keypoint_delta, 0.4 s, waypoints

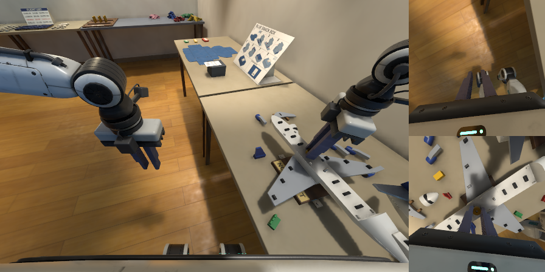R 332 348 242, 0 100 0, -46 0 -89, 22. L -161 367 208, 0 100 0, 100 0 -2, 25. Base. Head 0 49. Camera 477, 0 75 66, 100 0 0

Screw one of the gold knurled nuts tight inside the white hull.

R500500500513500510487500490 L500500500 B500500500 E500500
